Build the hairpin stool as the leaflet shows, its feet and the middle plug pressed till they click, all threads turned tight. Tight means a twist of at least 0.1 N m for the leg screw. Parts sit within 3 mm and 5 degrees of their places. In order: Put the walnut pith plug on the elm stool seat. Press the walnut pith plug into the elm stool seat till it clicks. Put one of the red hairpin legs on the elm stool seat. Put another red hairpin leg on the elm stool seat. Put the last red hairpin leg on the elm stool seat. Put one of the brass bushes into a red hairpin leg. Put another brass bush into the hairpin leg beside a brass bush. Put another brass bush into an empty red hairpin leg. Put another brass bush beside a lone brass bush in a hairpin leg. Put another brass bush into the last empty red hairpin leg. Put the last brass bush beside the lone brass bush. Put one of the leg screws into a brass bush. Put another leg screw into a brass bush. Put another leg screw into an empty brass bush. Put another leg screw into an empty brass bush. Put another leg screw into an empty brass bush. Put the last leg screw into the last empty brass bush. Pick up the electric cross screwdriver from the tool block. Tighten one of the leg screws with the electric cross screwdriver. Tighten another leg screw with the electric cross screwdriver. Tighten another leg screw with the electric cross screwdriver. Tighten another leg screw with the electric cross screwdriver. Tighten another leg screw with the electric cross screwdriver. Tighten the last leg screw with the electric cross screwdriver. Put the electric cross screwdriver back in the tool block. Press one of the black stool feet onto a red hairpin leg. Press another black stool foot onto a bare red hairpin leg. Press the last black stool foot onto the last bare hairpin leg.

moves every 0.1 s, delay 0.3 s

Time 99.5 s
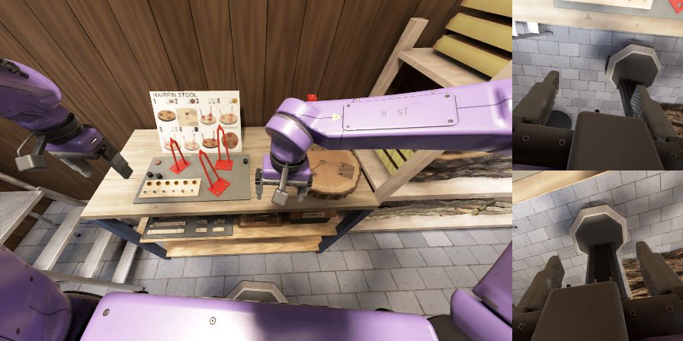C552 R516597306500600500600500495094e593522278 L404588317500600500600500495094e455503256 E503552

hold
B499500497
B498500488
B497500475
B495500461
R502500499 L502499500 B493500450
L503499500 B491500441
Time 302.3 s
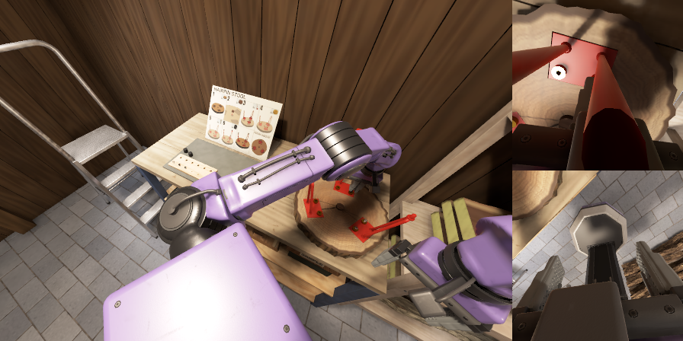C549 R572598262500600500554500416094e593524183 L602647353503600507592500461010e539553309 E558549

L499502498
hold
L501501498
L502500499
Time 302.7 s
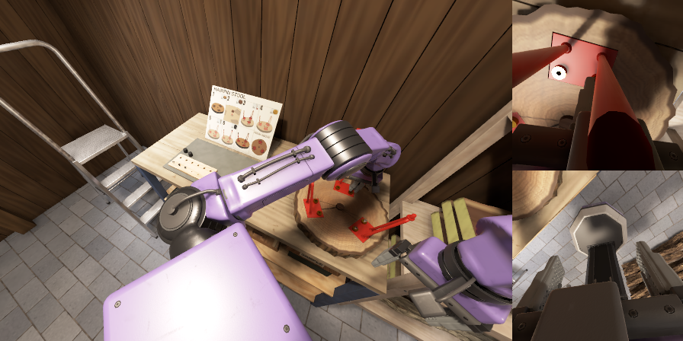C549 R572598262500600500554500416094e593523183 L602647353503600507592500461010e538553309 E558549

L502500500
L501500501
L500499502
L500499502
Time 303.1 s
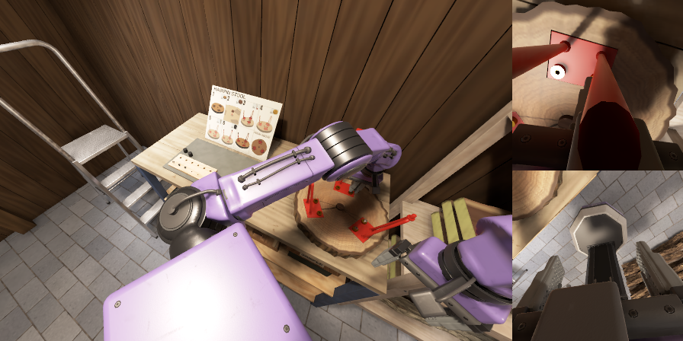C549 R572598262500600500554500416094e593523183 L602647353502600507592500461010e538553309 E558549

L499499501
L499500500
L499501499
L500502499
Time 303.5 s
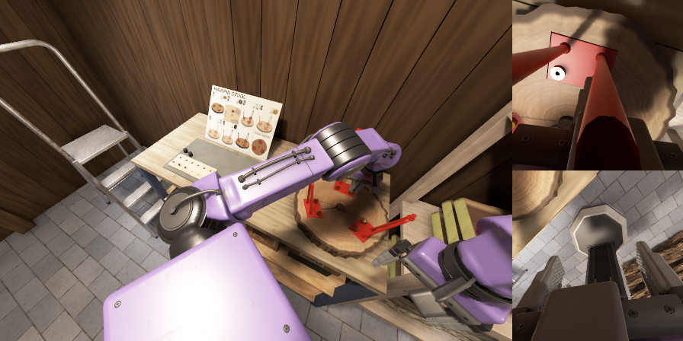C549 R572598262500600500554500416094e593523183 L602647353502600507592500461010e538553309 E558549

hold
hold
hold
hold
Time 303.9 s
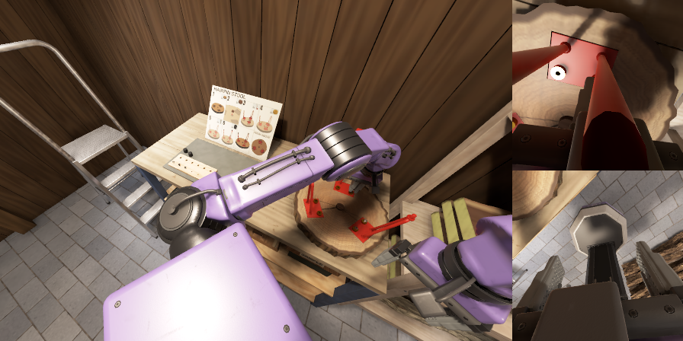C549 R572598262500600500554500416094e593523183 L602647353502600507592500461010e538553309 E558549

hold
hold
L500500501
hold
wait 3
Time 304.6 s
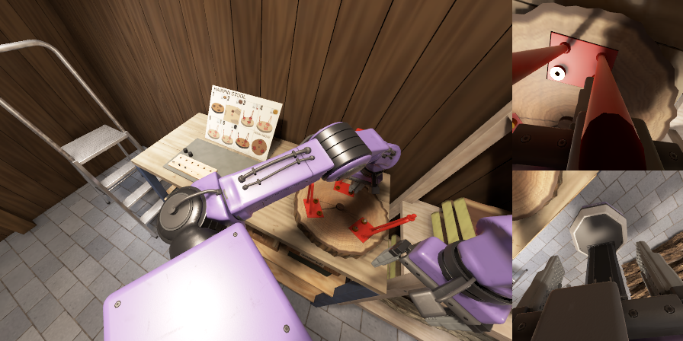C549 R572598262500600500554500416094e593523183 L602648353502600507592500461010e538554309 E558549

L500502500
L500504500
L500505500
L500505501
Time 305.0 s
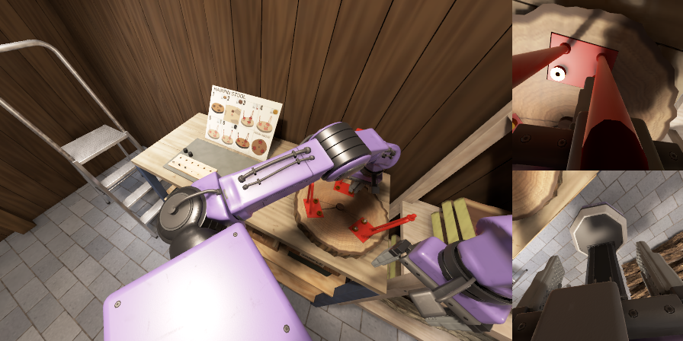C549 R572598262500600500554500416094e593523183 L602648353502600507592500461010e538554309 E558549

L500504500
L500504500
L500504500
L500504500
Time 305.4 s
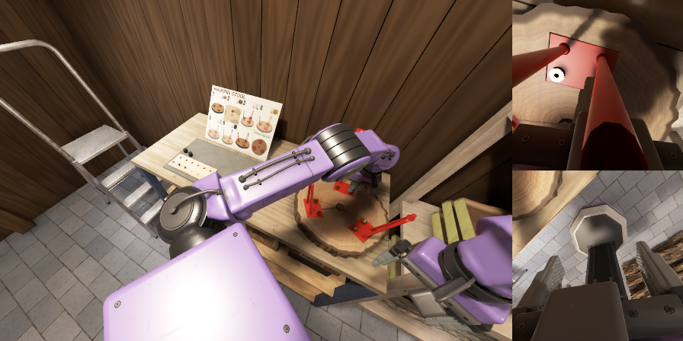C549 R572598262500600500554500416094e593523183 L602649353502600507592500461010e539555309 E558549

hold
hold
hold
L500503501
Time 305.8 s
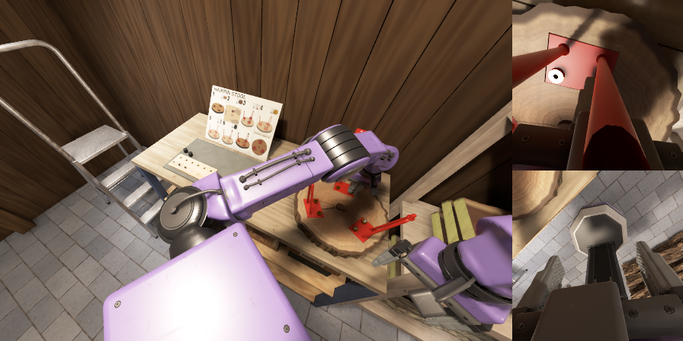C549 R572598262500600500554500416094e593524183 L602650353503600507592500461010e539555310 E558549

L500502501
hold
L499502501
hold
L498502500
hold
L499502499
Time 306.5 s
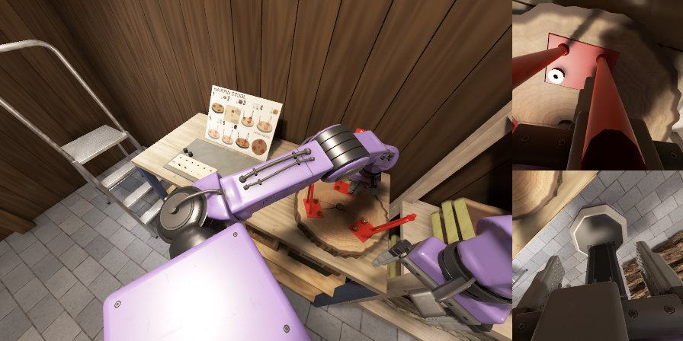C549 R572598262500600500554500416094e593523183 L602650353503600507592500461010e539555310 E558549

L500502499
L501502499
hold
L501502500
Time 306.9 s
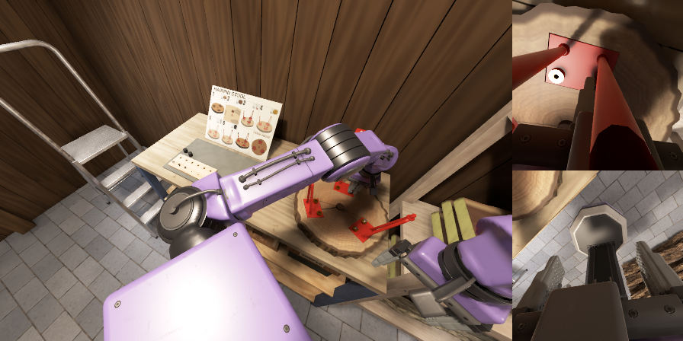C549 R572598262500600500554500416094e593523183 L602650353503600507592500461010e539555309 E558549

L501502501
hold
L500502501
L499502500
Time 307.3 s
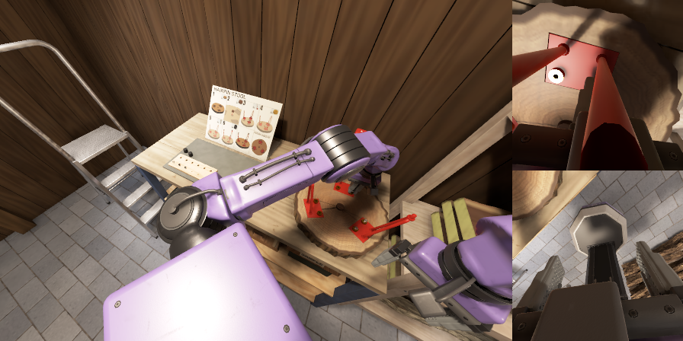C549 R572598262500600500554500416094e593523183 L602650353502600507592501461010e539555310 E558549

L499503500
L499504500
hold
hold
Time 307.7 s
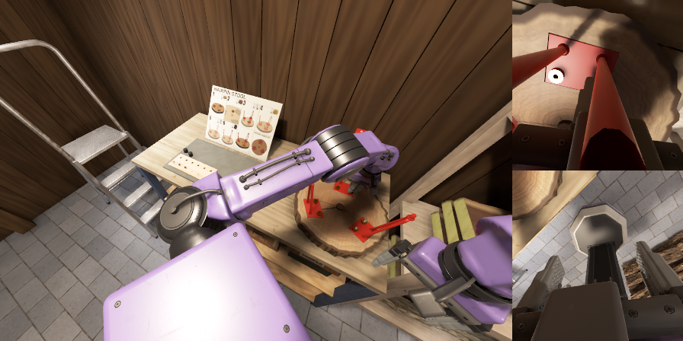C549 R572598262500600500554500416094e593523183 L602650353503600507592500461010e539555310 E558549

L500503501
L501502502
L500502502
L498502502
L497502501
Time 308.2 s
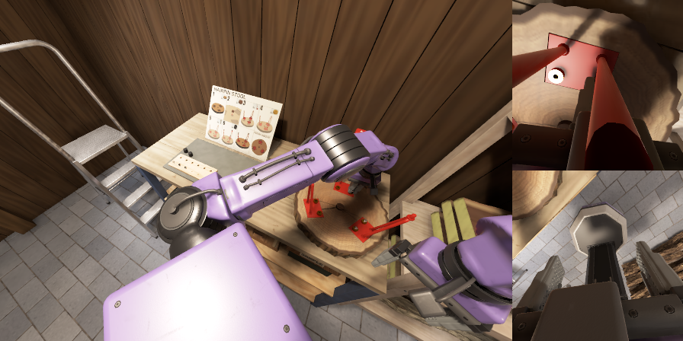C549 R572598262500600500554500416094e593524183 L602650354503600507592500461010e539555310 E558549

L497502500
L498502498
L499502497
L501502497
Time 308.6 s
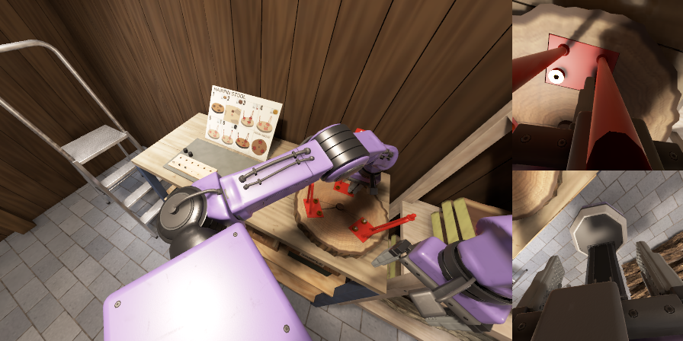C549 R572598262500600500554500416094e593524183 L602650354503600507592500461010e539555310 E558549

L502502498
L503502500
L503500502
L502499503
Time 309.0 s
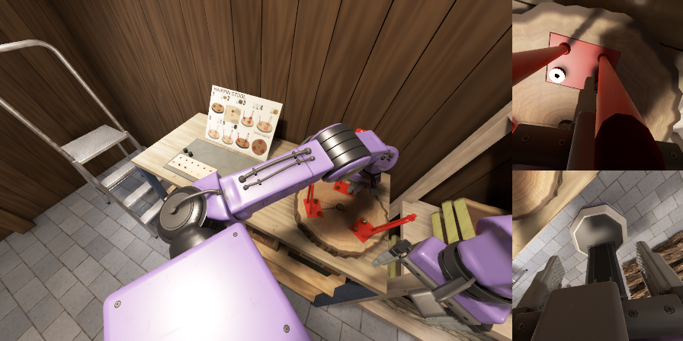C549 R572598262500600500554500416094e593523183 L602650353503600507592500461010e539555309 E558549

L502499504
L501499503
L501499502
L500500502
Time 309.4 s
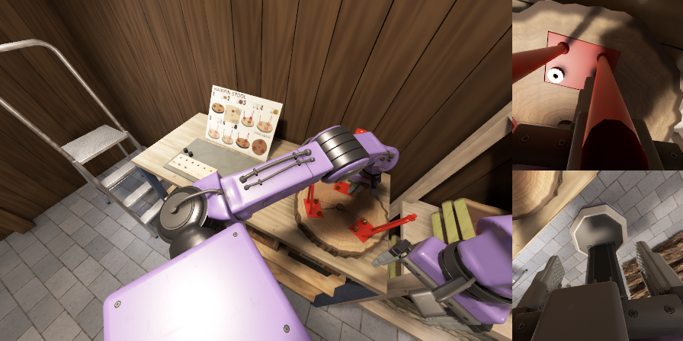C549 R572598262500600500554500416094e593523183 L602650353502600506592501461010e539556310 E558549

L501501502
hold
hold
hold
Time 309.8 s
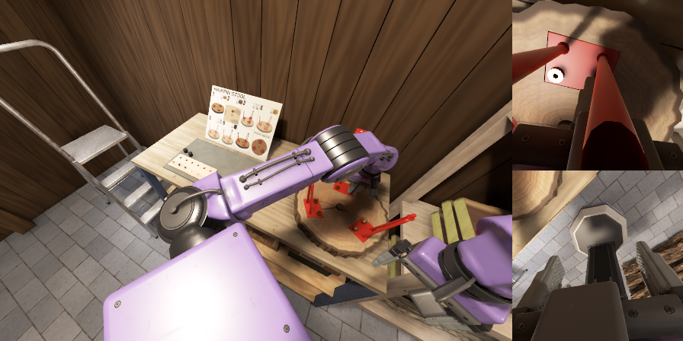C549 R572598262500600500554500416094e593523183 L602650353502600506592501461010e539556310 E558549

L501501502500500500514
hold
hold
L500500500
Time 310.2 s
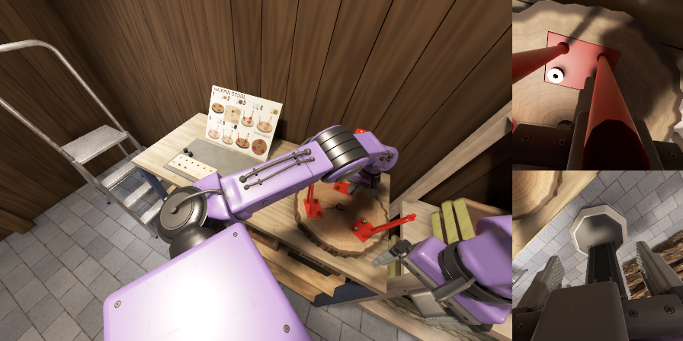C549 R572598262500600500554500416094e593524183 L602650353502600506592501461010e539556310 E558549

L499497499
L497484500500499499500
L492469501500497499500
L477456505500493500500
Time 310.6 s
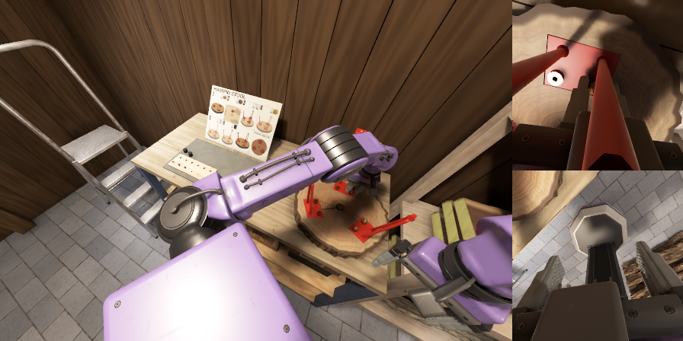C549 R572598262500600500554500416094e592523183 L602651353502600506592501461024e539556310 E558549

L461452508499488500500
L445457511499482500500
L435466513498478500500e473450489
L428479516498476500500
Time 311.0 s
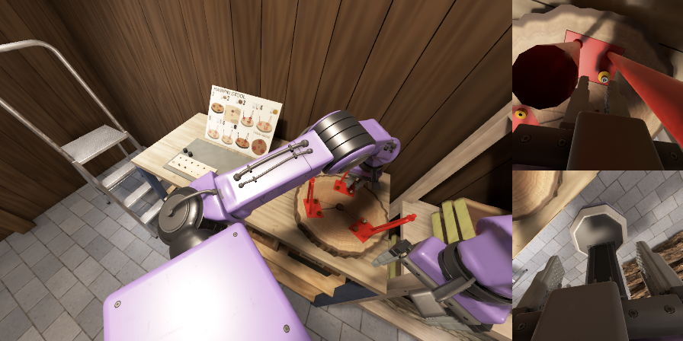C549 R572598262500600500554500416094e592523183 L595638355502600507595500467024e534542307 E558549

L425490517498475500500
L423499517498475501500
L423503518499474501506
L424504519499474501500
